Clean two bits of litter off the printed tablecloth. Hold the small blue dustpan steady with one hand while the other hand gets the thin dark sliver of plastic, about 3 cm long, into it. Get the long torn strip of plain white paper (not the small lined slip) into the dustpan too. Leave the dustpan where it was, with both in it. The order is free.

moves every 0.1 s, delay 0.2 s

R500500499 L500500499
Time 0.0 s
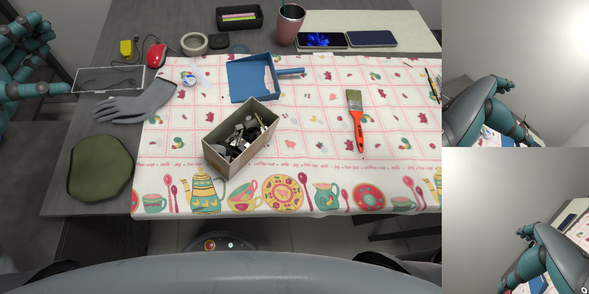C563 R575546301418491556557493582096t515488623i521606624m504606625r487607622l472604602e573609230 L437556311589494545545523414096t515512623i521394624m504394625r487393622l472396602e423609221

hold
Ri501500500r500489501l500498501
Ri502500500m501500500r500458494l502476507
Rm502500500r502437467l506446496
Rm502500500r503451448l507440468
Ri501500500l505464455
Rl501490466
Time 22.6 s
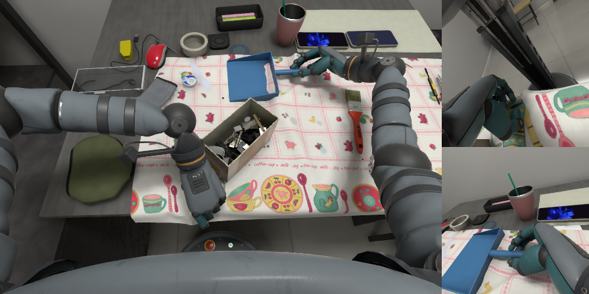C563 R558617374421561503504500600009t515535624i523558625m506560625r490543556l478542551e578584285 L492626277502600495463505593003t517466606i518439608m506457574r490460566l478461559e425558293

L499501498i500505501
Lt500499500
L499502499t500498501i500503500
Lt501497501i500499500
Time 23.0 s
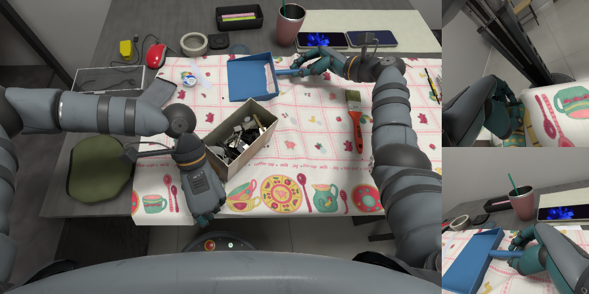C563 R558616374421561503504500600009t515535624i523558625m506560625r490543556l478542551e578584285 L492626277502600495463505593000t517463606i519444608m506457574r490460566l478461559e425558293

Lt501496500
hold
L499501499t500496500
hold
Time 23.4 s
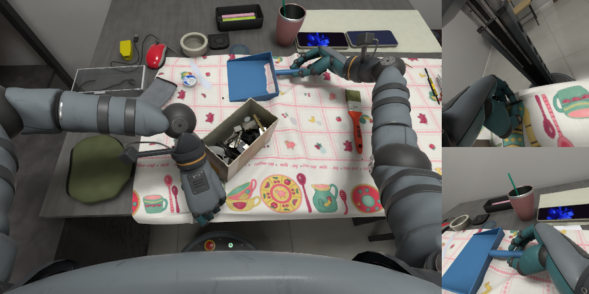C563 R558617374421561503504500600009t515535624i523558625m506560625r490543556l478542551e578584285 L492626277502600495463505593000t517460606i519445608m506457575r490460566l478461559e425559293

Lt500496500
L499502498t501500500i500501500
Lt501498498i500503498m500500498r500500499l501500499
Lt501497498i501505498m500500497r500500497l501500497
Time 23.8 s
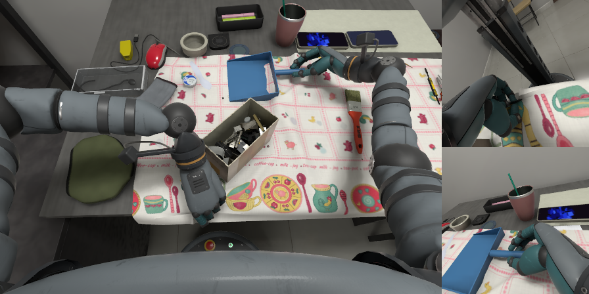C563 R558616374421561503504500600009t515535624i523558625m506560625r490543556l478542551e578584285 L492626277502600495463505593000t517458607i519444608m506457575r490460566l478461559e425558293

Lm500500497
L499501498m500500497r500500497l500500497
Lm500500497r500500497
Lm500500497r500500497l500499498
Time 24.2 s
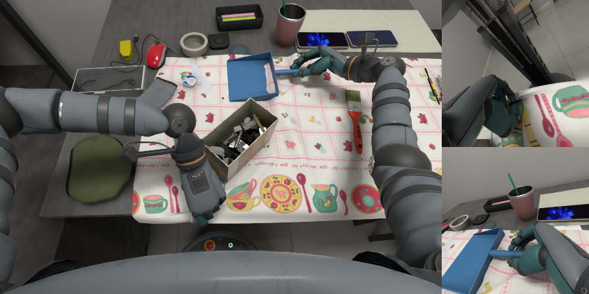C563 R558617374421561503504500600009t515535624i523558625m506560625r490543556l478542551e578584285 L492626277502600495463505593000t517459606i519445607m506456571r490460563l479461557e425559293

Lm500500497r500500497l500499498
Lm500500497r500499498l500499498
Lm500500497l500499498
Lm500499498r499499499
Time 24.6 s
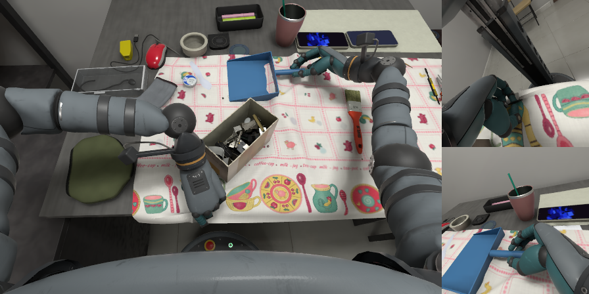C563 R558617374421561503504500600009t515535624i523558625m506560625r490543556l478542551e578584285 L492626277502600495463505593000t517459606i519445607m506456567r490460559l479460554e425559293

Lm500499498r499499499
hold
L499499498r500499499
L499495498
L499492499i500503499
L499490499t501498499i500502499m500500502r500500501l501500501
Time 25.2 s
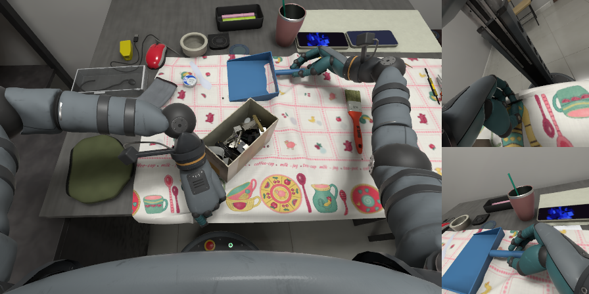C563 R558617374421561503504500600009t515535624i523558625m506560625r490543556l478542551e578584285 L492626277502600495463505593000t517459606i519445608m506455564r490458558l478459552e425558293

L500488499r500500502l501501502
L500485499m500501503
L499484499
L499485498r500500501l500500501
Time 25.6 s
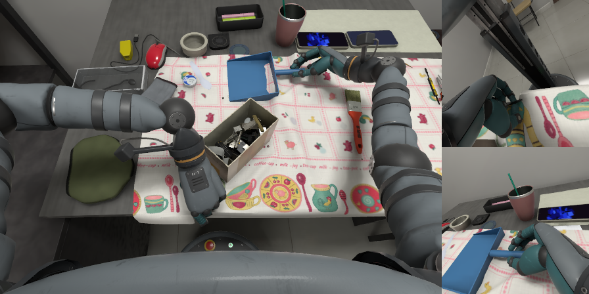C563 R558616374421561503504500600009t515535624i523558625m506560625r490543556l478542551e578584285 L492622277502600495463505593000t517459606i519445608m506455565r490458559l479459553e425556293

L499489498
hold
L499499499
Lm500500501
